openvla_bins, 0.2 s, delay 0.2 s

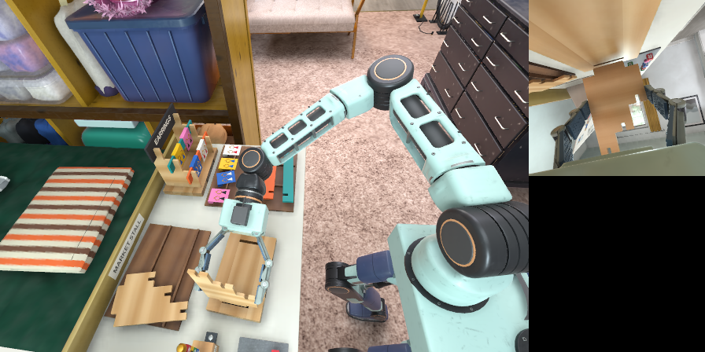R -71 232 524, -18 92 -34, 97 13 -18, 112. Base. Camera 642, -7 -63 -77

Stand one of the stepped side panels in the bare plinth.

129 130 130 129 130 126 187 128 128 128
